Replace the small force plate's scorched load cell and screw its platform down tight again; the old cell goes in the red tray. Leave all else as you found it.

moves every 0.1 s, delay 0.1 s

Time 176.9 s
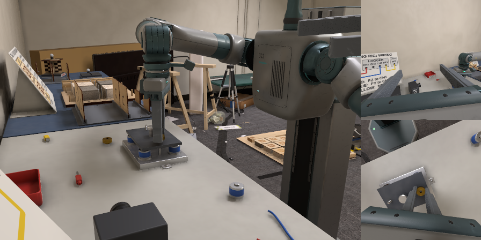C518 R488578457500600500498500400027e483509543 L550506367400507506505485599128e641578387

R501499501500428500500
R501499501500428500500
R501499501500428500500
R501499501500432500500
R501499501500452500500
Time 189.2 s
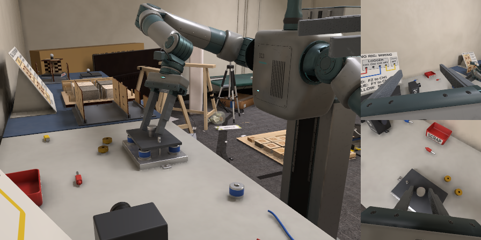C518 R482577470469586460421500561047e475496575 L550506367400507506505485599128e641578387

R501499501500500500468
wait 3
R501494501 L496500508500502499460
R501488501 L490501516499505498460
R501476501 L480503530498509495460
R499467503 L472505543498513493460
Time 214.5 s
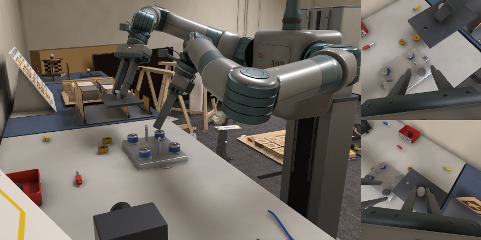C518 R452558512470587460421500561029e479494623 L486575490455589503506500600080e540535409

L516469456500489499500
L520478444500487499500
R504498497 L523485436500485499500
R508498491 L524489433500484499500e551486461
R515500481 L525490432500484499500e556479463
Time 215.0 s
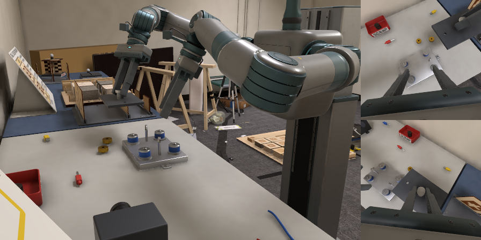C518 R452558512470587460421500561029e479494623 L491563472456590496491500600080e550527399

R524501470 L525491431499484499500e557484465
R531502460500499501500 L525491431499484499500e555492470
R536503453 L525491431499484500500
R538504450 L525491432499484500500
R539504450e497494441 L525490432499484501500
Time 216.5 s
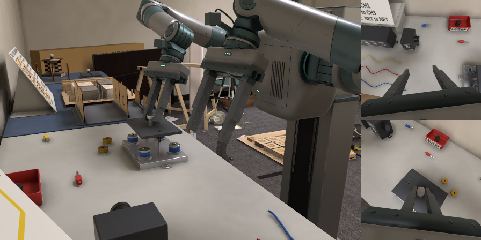C518 R482569470469586460421500561029e477491576 L516554397464588471437500578080e607524374

hold
hold
R501498502
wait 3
L500498503
R500497503
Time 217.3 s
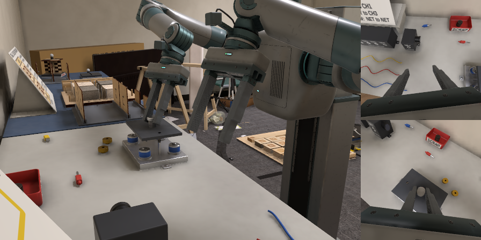C518 R482570470469586460421500561029e477491575 L516554397464588470437500577080e608524374

L500498503
hold
R501498502
hold
hold
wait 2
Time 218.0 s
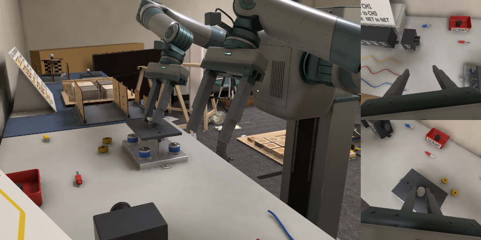C518 R482570470469586460421500561029e477491576 L516554397464588470437500577080e607524375

R501500501
R501502501500501500500
R501504501
R500504502
R501504502
R501503502
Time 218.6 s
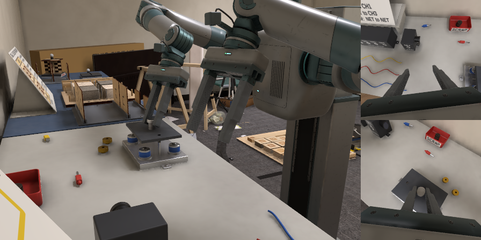C518 R482572470469586460421500561029e477492575 L516554397464588470437500577080e607524375

hold
hold
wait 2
R501500501
R501502501
R501506501
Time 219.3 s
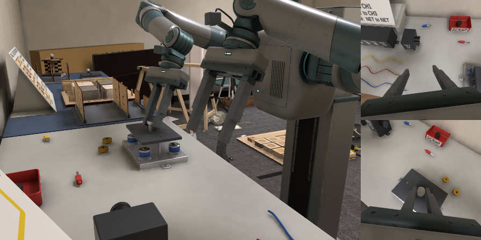C518 R482573470469586460421500561029e476493575 L516554397464588470437500577080e607524375

R501508502
R501508502
R501506502
hold
R501500501
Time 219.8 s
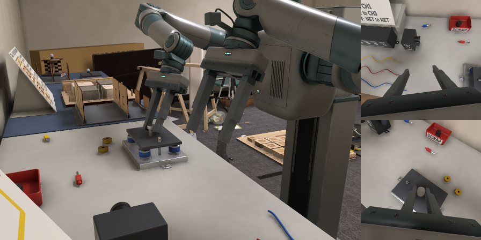C518 R482577470469586460421500561029e475496574 L516554397464588470437500577080e607524375

hold
hold
R500500501500500500521
hold
hold
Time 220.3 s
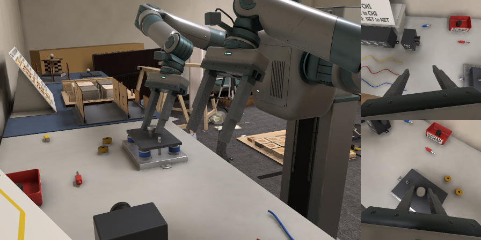C518 R482577470469586460421500561050e475496574 L516554397464588470437500577080e607524375

hold
R501497502
R501493502
R500485501e503490502
R499476501
R493472501503497500500
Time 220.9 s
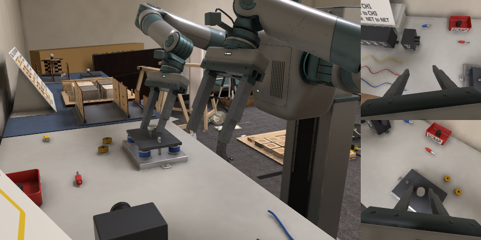C518 R482575470469586460421500561050e476495575 L516554397464588470437500577080e607524375

R485475502507492499500
R471484503513487498500
R459495503517481497500
R451506504521476496500
R448516504522473495500
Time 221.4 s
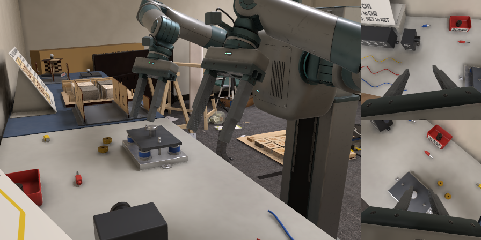C518 R473567470475591468414495551050e477491575 L516554397464588470437500577080e607524375

R449523504521472493500
R450528504520472492500
R456530505518474492500
R465530505514478493500
R477527504510484495500
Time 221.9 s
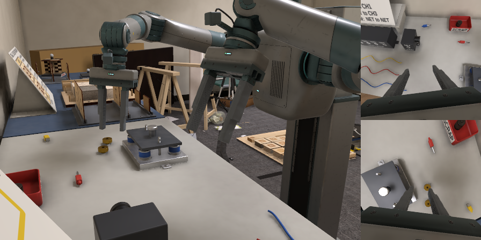C518 R452577472495599491401496512050e476505561 L516554397464588470437500577080e607524375

R487522503
R494516502503496500500
R498510502
R500506501500499501500
R500503501
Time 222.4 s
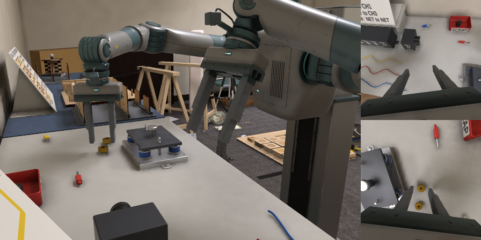C518 R445586473500600500400500497050e478513552 L516554397464588470437500577080e607524375

hold
hold
hold
R501502502
R501506502
R500511502
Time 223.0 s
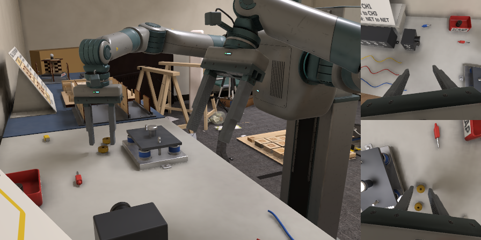C518 R445587473500600500400500497050e477513552 L516554397464588470437500577080e607524375

R500514502
R500513501
R501509501
R501505501
hold
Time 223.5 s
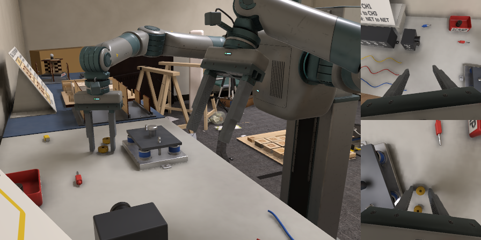C518 R445592473500600500400500497050e477516552 L516554397464588470437500577080e607524375

hold
R501499502500500500460
R501499502500500500460
R501499501500500500460
R501499501500500500490
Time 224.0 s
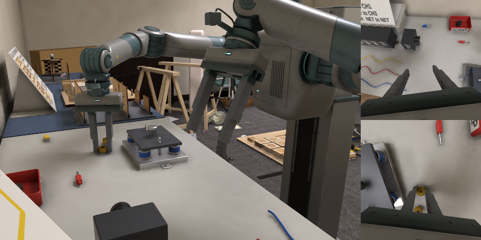C518 R445593473500600500400500497029e477517552 L516554397464588470437500577080e607524375

R501499501500500500490
R501499501500500500490
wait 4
R501493501500493500500
R501486501500484500500
R502475501499469500500
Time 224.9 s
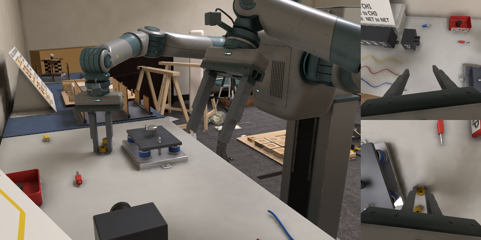C518 R445592473500600500400500493029e477517552 L516554397464588470437500577080e607524375

R505467500499456500500
R513463498500445500500
R522464494500439500500
R532469491501435500500
R539473488500433500500
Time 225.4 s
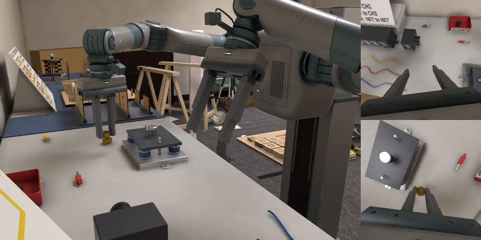C518 R450579471500600499428499430029e478511553 L516554397464588470437500577080e607524375

R543475487500433500500e507487491
R544476487500433500500
R545479487500434500500
R545482487500435500500
R546487486500435500500
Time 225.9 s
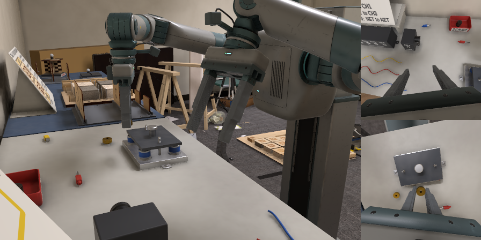C518 R467570465499600500518500402029e480506550 L516554397464588470437500577080e607524375

R546493486501436500500
R544501487501437500500
R539509488500440500500
R530515492500451499500
R520517496500464499500
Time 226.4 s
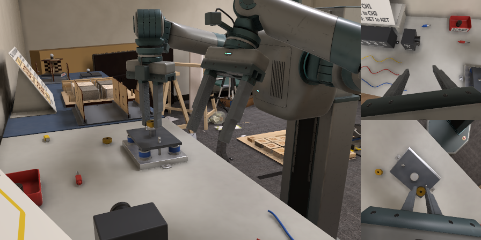C518 R485569459499600500589500454029e482507544 L516554397464588470437500577080e607524375

R510514498500480499500
R505509500
R502504501499497500500
hold
hold
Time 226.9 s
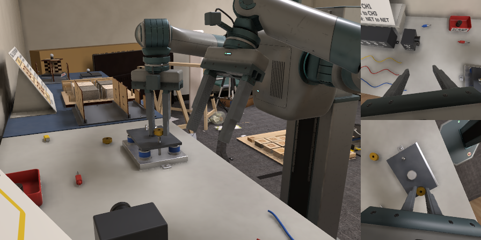C518 R489574458500600500597500476029e482511543 L516554397464588470437500577080e607524375

hold
R501499501
R501500501
R501502501
R500505501
R500507501
R500508501
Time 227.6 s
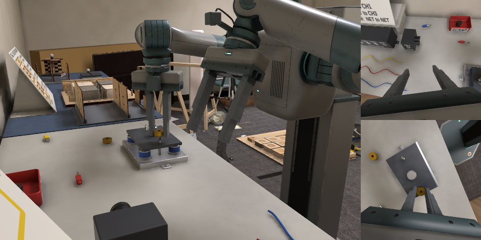C518 R489575457500600500597500476029e482512543 L516554397464588470437500577080e607524375

R501507501
R501506501
R501503501500504500500
R501501501500511500500
R501501501500530500500e502496498
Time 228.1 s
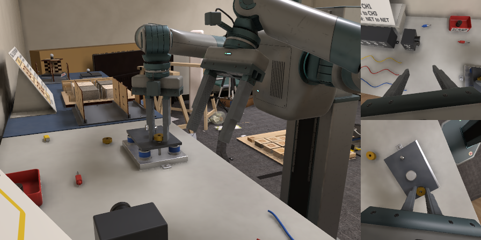C518 R489578457500600500597500476029e482513543 L516554397464588470437500577080e607524375

R501501501500549500500
R501501501500563500500
R501501501500569500500
R501501501500571500500
R501500501500572500500
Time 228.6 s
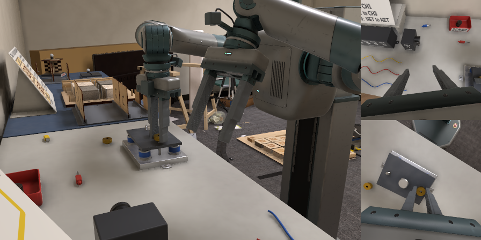C518 R488578457500600500561500421029e482511543 L516554397464588470437500577080e607524375

R501500501500572500500e503492499
R501500501500572500500
R501500501500572500500
R501500501500572500500e504490499
R501500501500572500500
